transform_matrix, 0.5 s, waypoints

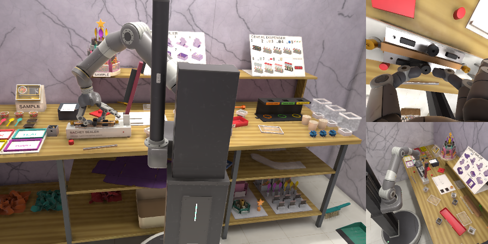R 428 493 92, 6 -14 -99, 42 -89 16, 24, tips 0 -25 158, 30 125 157, 0 22 160, -30 124 157. Base. Camera -1008 149 739, 91 -8 -40, -6 -100 7
matrix: 0.905 0.421 0.062 0.428 0.426 -0.893 -0.144 0.493 -0.005 0.156 -0.988 0.092; gripper: 0.024; thumb: 0.000 -0.025 0.158; index: 0.030 0.125 0.157; middle: 0.000 0.022 0.160; ring: -0.030 0.124 0.157
base: 0.000 0.000 0.000

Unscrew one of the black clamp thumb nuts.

matrix: 0.889 0.453 0.067 0.429 0.458 -0.878 -0.142 0.493 -0.005 0.157 -0.988 0.091; gripper: 0.015; thumb: 0.000 -0.024 0.158; middle: 0.000 0.015 0.160
